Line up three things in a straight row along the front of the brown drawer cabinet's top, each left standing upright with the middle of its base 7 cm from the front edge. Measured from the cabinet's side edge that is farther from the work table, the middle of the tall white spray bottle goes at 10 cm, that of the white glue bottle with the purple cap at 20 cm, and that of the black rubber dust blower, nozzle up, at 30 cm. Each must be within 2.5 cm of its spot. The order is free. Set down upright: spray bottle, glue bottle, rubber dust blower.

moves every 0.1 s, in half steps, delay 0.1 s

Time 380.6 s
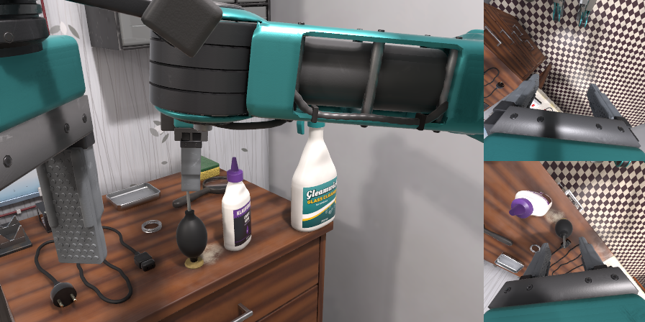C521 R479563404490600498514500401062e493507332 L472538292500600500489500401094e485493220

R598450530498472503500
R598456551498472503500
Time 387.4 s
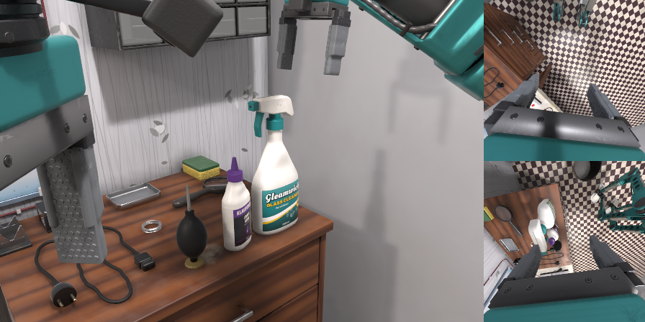C521 R526529422487599489563500422093e509478359 L472538292500600500489500401094e485493220

hold
hold
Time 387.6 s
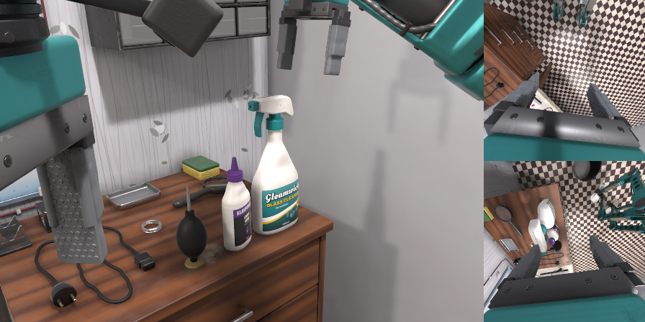C521 R526529422487599489563500422093e509478359 L472538292500600500489500401094e485493220

done
